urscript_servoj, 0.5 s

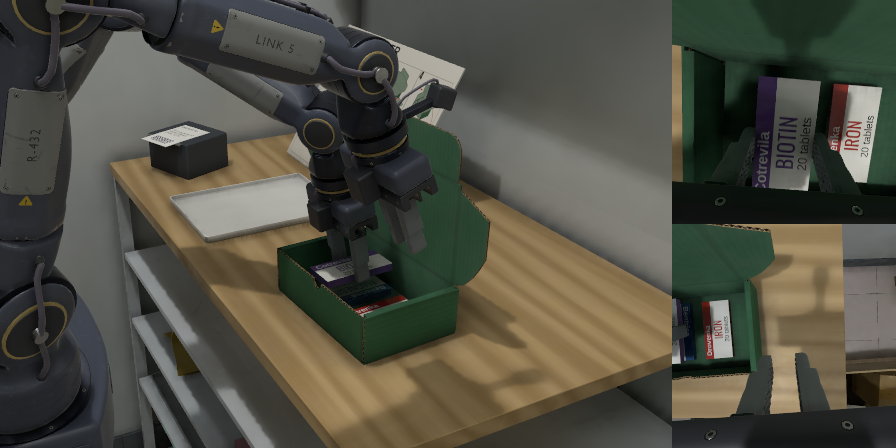R joints -19 12 -22 99 -17 50 0, 496 -272 999, 34 2 -94, 7 -100 0, 20. L joints -36 56 -6 75 -22 54 49, 534 -65 859, 17 1 -98, 6 -100 0, 50. Torso joints 447. Base. Camera 17 -1002 1411, 42 80 -42, 89 -46 0
servoj([-0.3378, 0.2049, -0.3860, 1.7316, -0.2906, 0.8703, -0.0073]) # right
rq_move(209) # right
servoj([-0.6357, 0.9802, -0.1051, 1.3069, -0.3898, 0.9417, 0.8516]) # left
rq_move(140) # left
set_torso([0.447])
set_base([0.000, 0.000, 0.0000])

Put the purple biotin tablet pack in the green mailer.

servoj([-0.4322, 0.3054, -0.3248, 1.3720, -0.2779, 1.1776, 0.0762]) # right
rq_move(254) # right
servoj([-0.6289, 1.0185, -0.1145, 1.3258, -0.3965, 0.8841, 0.8649]) # left
rq_move(105) # left
set_base([0.000, 0.000, -0.0004])
